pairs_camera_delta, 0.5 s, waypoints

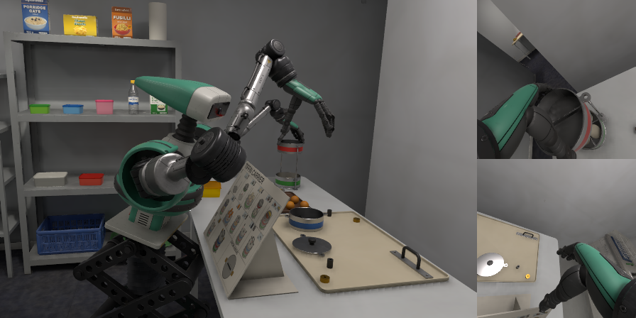R 180 -76 1051, -3 98 21, 98 7 -19, 96, tips 15 -12 123, 21 106 124, 4 106 125, -13 107 122, -28 104 102. L 267 -80 1997, -1 98 21, -92 7 -39, 96, tips 16 24 117, 21 -115 119, 4 -115 121, -13 -111 119, -28 -105 102. Base. Camera 1312, 3 -98 -21

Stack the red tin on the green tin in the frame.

R: position x=+0 y=+1 z=+0 | L: position x=-1 y=+13 z=+3 rotation rx=+0.0 ry=+0.0 rz=+0.2 thumb thumb_x=-5 thumb_y=-14 thumb_z=+4 index index_x=-2 index_y=+22 index_z=+7 middle middle_x=+1 middle_y=+13 middle_z=+3 ring ring_x=+2 ring_y=+11 ring_z=+3 little little_x=+0 little_y=-1 little_z=-1 | base forward=+0 left=+0 turn_left=+0.0
